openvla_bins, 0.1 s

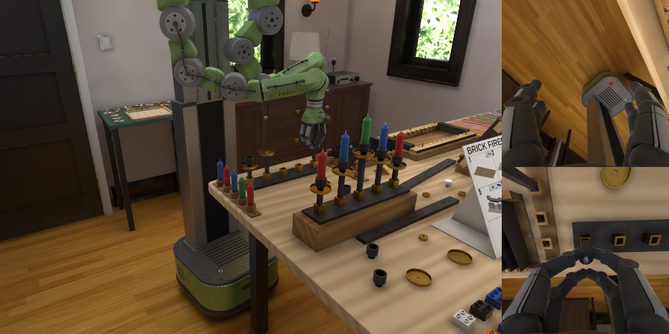R 246 -92 1450, 1 92 40, -87 21 -45, 6, tips 18 -10 147, 18 12 147, -18 6 146, -18 -4 146. L 304 -253 1766, 2 92 40, -13 39 -91, 126, tips 18 74 147, 18 -74 147, -18 -74 147, -18 74 147. Base. Camera 599, -2 -92 -40

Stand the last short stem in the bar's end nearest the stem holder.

128 131 129 128 128 128 0 128 128 128 128 128 128 128 128 128 128 128 128 128 128 128 128 128 128 255 128 128 128 128 128 128 128 128 128 128 128 128 128 128 128
